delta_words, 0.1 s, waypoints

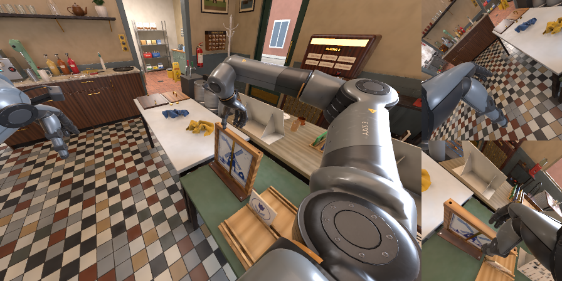R 88 327 540, -10 99 -6, 81 12 58, 52, tips 17 13 123, 27 82 125, 6 81 125, -16 81 121. L -405 244 312, 0 100 0, 53 0 -85, 96, tips 17 13 122, 29 -106 123, 6 -107 125, -18 -107 121. Base. Head -32 38. Camera 725, 0 61 79, 100 0 0

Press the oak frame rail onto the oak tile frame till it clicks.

R left 40 up 10 near 30 tipnear 1 open 1t500500500i500499501m500501500r500500500 L near 1 B500500500 E501500
